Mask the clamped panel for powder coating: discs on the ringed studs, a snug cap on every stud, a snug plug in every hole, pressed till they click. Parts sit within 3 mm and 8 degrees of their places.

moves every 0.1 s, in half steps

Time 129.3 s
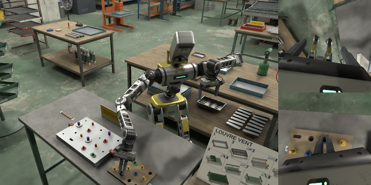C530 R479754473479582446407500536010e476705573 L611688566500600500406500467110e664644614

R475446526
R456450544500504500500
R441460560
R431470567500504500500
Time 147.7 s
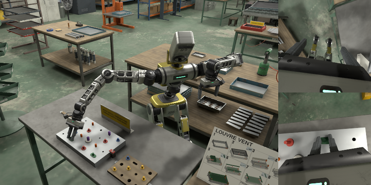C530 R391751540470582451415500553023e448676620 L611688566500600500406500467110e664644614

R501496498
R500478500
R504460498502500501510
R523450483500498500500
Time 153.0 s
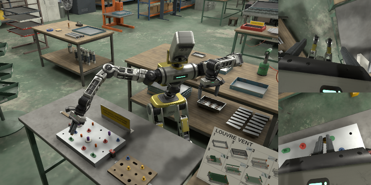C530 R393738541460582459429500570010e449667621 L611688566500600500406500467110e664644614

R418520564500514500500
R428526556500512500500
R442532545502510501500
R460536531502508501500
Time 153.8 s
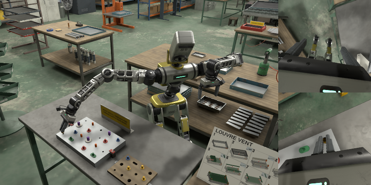C530 R374747555455582464437500578010e448675621 L611688566500600500406500467110e664644614

R501510498
R503520500
R500528500
R500530500
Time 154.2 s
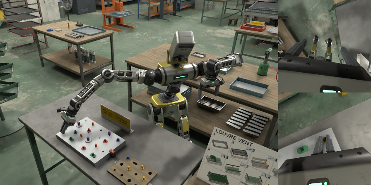C530 R374751556455582464437500578010e448676619 L611688566500600500406500467110e664644614

R500534500
R500544500
R501548498
hold
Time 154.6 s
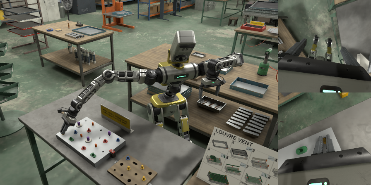C530 R374752555453580462438501578011e448678619 L613688567499600500406499467110e664644614

hold
R500522500
R500504500507498495514
R500500500
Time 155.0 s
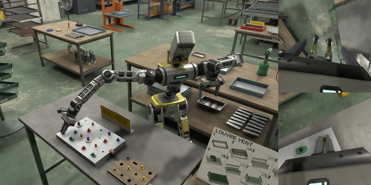C530 R374752555455581463437500578012e448677619 L611688566500600500406500467110e664644614

hold
R501498498
R503496497
R501478498 L500500500
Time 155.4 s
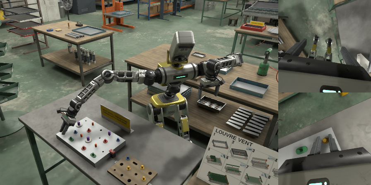C530 R374751555455582464437500578024e448677619 L611688566500600500406500467110e664644614

R504458498500500500510
R526452485500496500500e502474523
R553458466500492500500e503470521
R574470451500488500500
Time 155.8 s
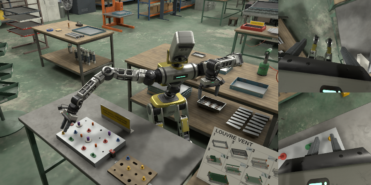C530 R380742552456582463435500576034e448671623 L611688566500600500406500467110e664644614

R588480441500486500500
R595488436498486499500
R596492435498486499500
R595494436500486500500
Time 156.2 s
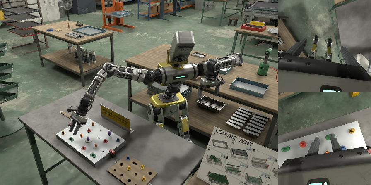C530 R397739540460582459428500570034e449665621 L611688566500600500406500467110e664644614

R595496436501486498500e500508482
R596498435501486498500
R596498435500486500500
R595500436500486500500
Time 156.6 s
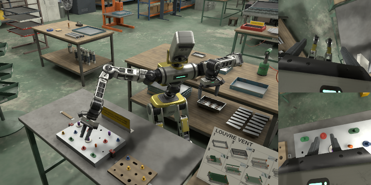C530 R418738526464582455421500562034e450668616 L611688566500600500406500467110e664644614

R595500436498486499500
R595502436498486499500
R596504438500486500500
R595504436500486500500
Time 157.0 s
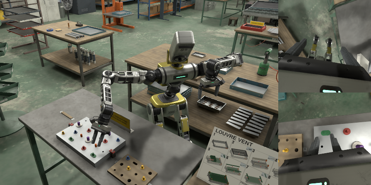C530 R442738511470582451415500552034e450676607 L611688566500600500406500467110e664644614

R595504436500486500500
R595504436500486500500
R595504436500486500500
R595506436500486500500
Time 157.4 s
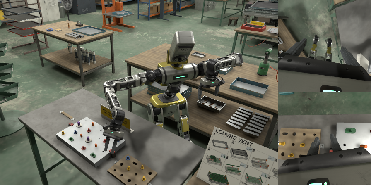C530 R460739498475582449410500544034e455688594 L611688566500600500406500467110e664644614

R595508436498486499500
R596510438498486499500e551538435
R596510438499486502500e559534435
R595512436499486502500
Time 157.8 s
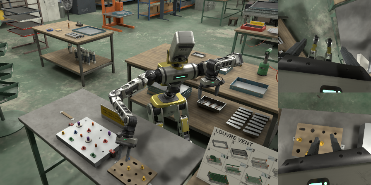C530 R483741483481582446406500533034e467698579 L611688566500600500406500467110e664644614

R593518438500486500500
R591522441500486500500
R584526446498488499500
R566534457498490499500
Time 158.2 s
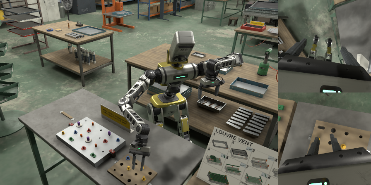C530 R503746470487582445403500523034e483704567 L611688566500600500406500467110e664644614

R547542470500492500500
R524546484499494502500
R508546494
R500530500
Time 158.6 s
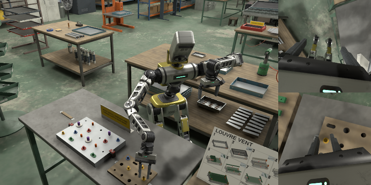C530 R509755466489582444402499519034e491707564 L611688566500600500406500467110e664644614

R499510502
hold
hold
hold
hold
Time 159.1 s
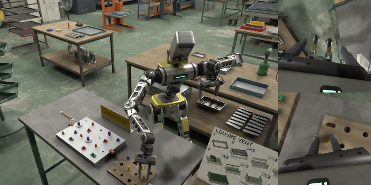C530 R509757466489582444402500519034e491708564 L611688566500600500406500467110e664644614

R500500500500500500466
hold
hold
hold
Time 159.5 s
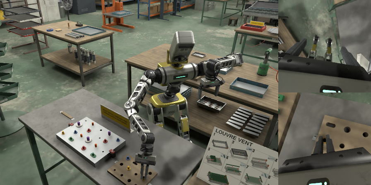C530 R509757466489582444402500519010e491708564 L611688566500600500406500467110e664644614

R500488500
R500468500
R489450506500502500500
R473442519500506500500
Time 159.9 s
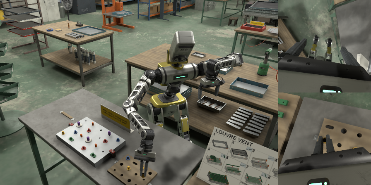C530 R508749467488582444402500520010e489706565 L612688566500600500406500467110e664644614

R453446536501510498500
R433460550501512498500
R419474560500514500500
R415482564500514500500
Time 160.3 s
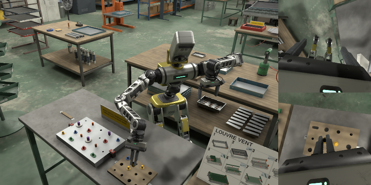C530 R493741478483582445404500530010e475701573 L611688566500600500406500467110e664644614

R414486566500512500500
R414492566500512500500
R414496566501512498500
R414498566501512498500
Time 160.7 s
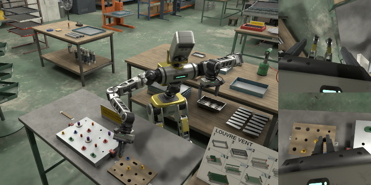C530 R474739493478582447408501538010e460694587 L611688566500600500406500467110e664644614

R414502566502514501500
R414508566502514501500
R418512564500512500500
R425516559500510500500
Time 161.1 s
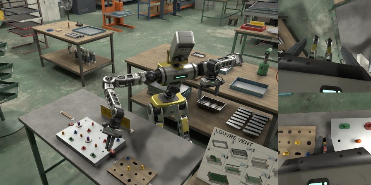C530 R458740505473582449411500546010e452681601 L611688566500600500406500467110e664644614

R438526547501510498500
R456536533501510498500
R473532519
R489516506
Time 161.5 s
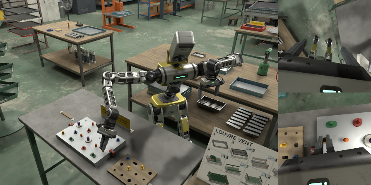C530 R447747513471582451414500551010e451675606 L611688566500600500406500467110e664644614

hold
hold
R502510501
R502522501
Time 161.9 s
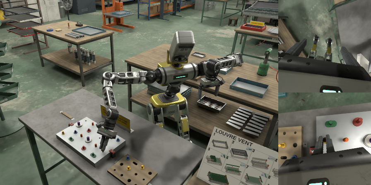C530 R447749513471582451414500551010e451676606 L611688566500600500406500467110e664644614

R500528500
R501526498
R500528500
R502538501
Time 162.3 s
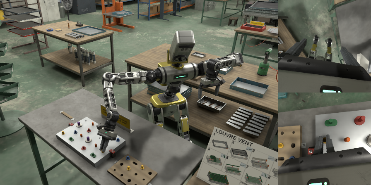C530 R447751513470581450414500552010e451677605 L612688567500600500406500467110e664644614

R500540500
R500540500
hold
hold
R500520500
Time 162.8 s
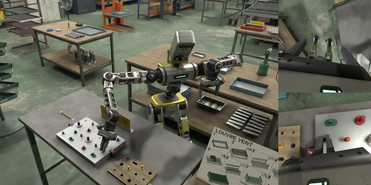C530 R447751513470581449414501552010e451677605 L612688567500600500406500467110e664644614

R500504500504500498513
R500500500
hold
hold
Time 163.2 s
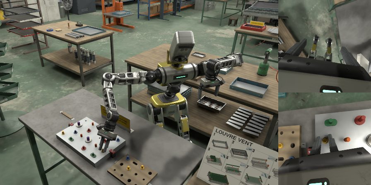C530 R447751513470582450414500552023e451677605 L611688566500600500406500467110e664644614

R501496498
R501480498
R505462497500498500510e496500510
R526454483500490500500e500504500
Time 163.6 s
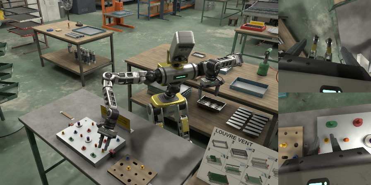C530 R448745512471582450414500550033e451676606 L611688566500600500406500467110e664644614

R551462462500480500500e503518484
R575478446502472501500
R589490434500470500500
R594502431500468500500
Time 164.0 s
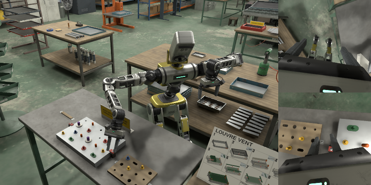C530 R465741500482582446405500532033e453683599 L611688566500600500406500467110e664644614

R596510432500468500500
R590518435500470500500
R584526440500472500500
R566538454498474499500
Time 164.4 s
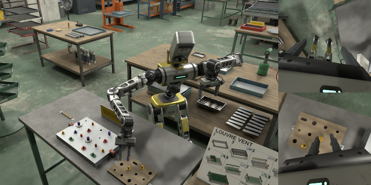C530 R484746486495582443400500509033e461696586 L611688566500600500406500467110e664644614

R545548470497478500500
R520552486
R505548497500496500500
R499530502
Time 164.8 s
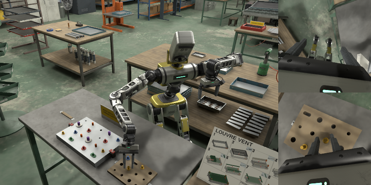C530 R488756484499582443400500502033e465701583 L611688566500600500406500467110e664644614

R500510500
hold
hold
R500500500500500500466
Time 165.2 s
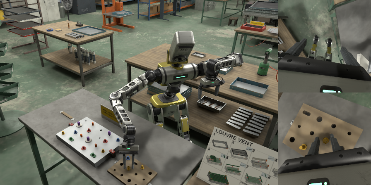C530 R488757484499582443400500502033e465702583 L611688566500600500406500467110e664644614

hold
hold
hold
R500496500
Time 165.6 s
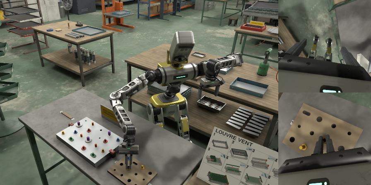C530 R488757484499582443400500502010e465702583 L611688566500600500406500467110e664644614

R500478500
R496456502500502500500
R490438512500510500500
R478430526500518500500
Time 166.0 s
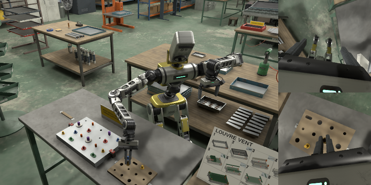C530 R487746486496582443400500507010e463699584 L611688566500600500406500467110e664644614

R458436548500522500500
R441450568500524500500
R431468580500524500500
R428482586501524498500
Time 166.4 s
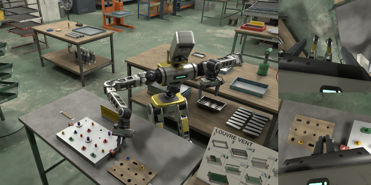C530 R474737501486581444403500524010e454687595 L611688566500600500406500467110e664644614

R427492588501526498500
R427498588503526500500e480432575
R427504588502526501500e490436570
R426508586500526500500e497438568
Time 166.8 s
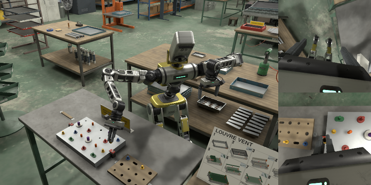C530 R458736520475582448410500543010e450671612 L611688566500600500406500467110e664644614

R427514588500526500500e502444562
R430518585501524498500e505454555
R434524580501524498500e506466548
R440530572502522501500
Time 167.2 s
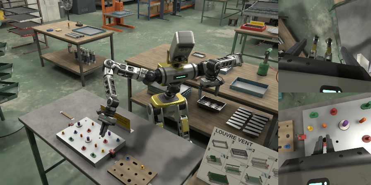C530 R444740536468582453418501557010e451661624 L611688566500600500406500467110e664644614

R454536553502518501500
R470540535500514500500
R486528517500508500500
hold
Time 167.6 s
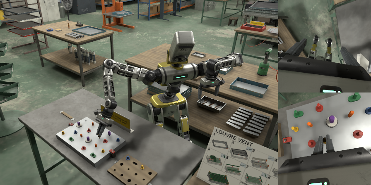C530 R437747544463582456424500565010e451660627 L611688566500600500406500467110e664644614

hold
hold
R500510500
R500522500
R500526500
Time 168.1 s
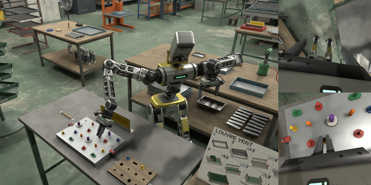C530 R437750544463582457424500565010e450661626 L611688566500600500406500467110e664644614

R501526498
R500528500
R500538500
R500540500
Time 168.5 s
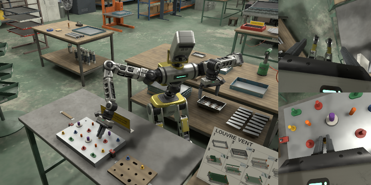C530 R437751544461580455424500566011e450663625 L612688567500600500406500467110e664644614

hold
hold
R500520500
R500504500505500497513 L494500495
